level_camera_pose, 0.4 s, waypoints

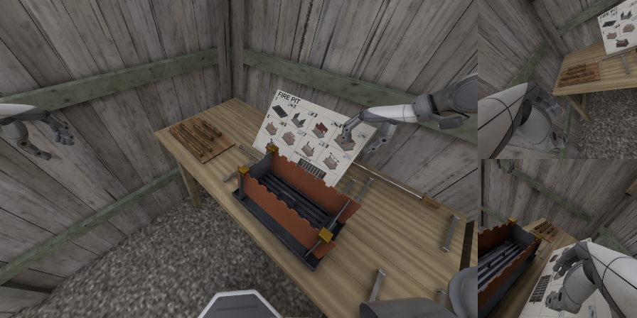R 357 342 390, -12 99 -1, -69 -7 72, 46, tips 14 20 134, 25 82 135, 6 81 136, -11 82 132. L -476 299 331, 0 100 0, -19 0 -98, 39, tips 14 -23 134, 25 -78 136, 6 -78 135, -11 -80 131. Base. Camera 602, 0 72 69, 100 0 0
R589586348488599499431493572046t500500500i500500500m500500500r500500500 L381575333500600500481500402039t500500500i500500500m500500500r500500500 B500500500

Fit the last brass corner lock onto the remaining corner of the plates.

R624594348497600507439492579046 Li499500500
